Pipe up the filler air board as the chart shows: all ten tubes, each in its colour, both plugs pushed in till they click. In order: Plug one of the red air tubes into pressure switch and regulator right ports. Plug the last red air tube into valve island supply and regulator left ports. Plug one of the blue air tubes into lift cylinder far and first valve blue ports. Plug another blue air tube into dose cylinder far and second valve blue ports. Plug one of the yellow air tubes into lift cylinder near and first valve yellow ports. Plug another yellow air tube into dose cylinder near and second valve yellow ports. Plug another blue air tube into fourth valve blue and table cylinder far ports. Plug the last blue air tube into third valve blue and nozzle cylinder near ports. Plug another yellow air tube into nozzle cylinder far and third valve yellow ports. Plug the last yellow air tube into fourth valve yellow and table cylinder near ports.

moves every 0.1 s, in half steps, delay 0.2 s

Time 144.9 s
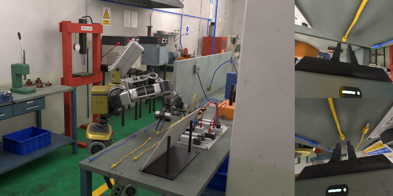C514 R523673713466571438588500452020e531595687 L578673811533571562412500547020e514603823

R500516500 L500514500
R500510500 L500508500
R500506500 L500504500
L500502500
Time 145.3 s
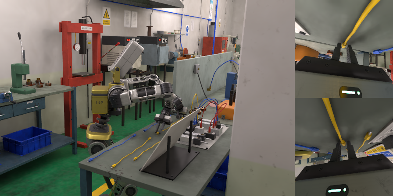C514 R523677713465570438587500451020e531598688 L578676811533571562412500547020e515605823

hold
R500504500500500500480 L500502500500502500480
hold
L500500500
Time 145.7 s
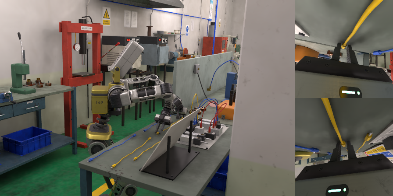C514 R523677713465570438587500451017e531598688 L578677811534571562412500548013e515606823

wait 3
R500496500 L500492498
R502486502 L500482498498498500500
R503470505505500497500 L499470496494496499500
R507462505507500493500 L497462493490494498500
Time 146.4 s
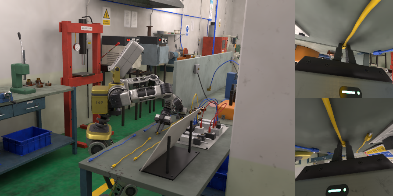C514 R524675713465570438587500451013e531597688 L578675811534571562412500548013e515605823

R511462508514502490500 L498462491483488495500
R513466509519504487500 L498466491477482493500e489478514
R515468509521504486500 L500468492473480493500
R515470509521504484500e484464466 L500468488471478492500
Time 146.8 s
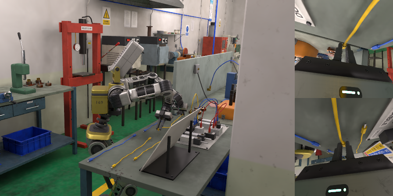C514 R526667715470579446586499450013e529590682 L578667809531577556408509539013e513600826

R516470511521504484500 L498470489471478492500
R516470511521504484500 L500470490471478492500
R518468512521504484500 L500468488471480492500
R520464512521502484500 L503464486471480490500
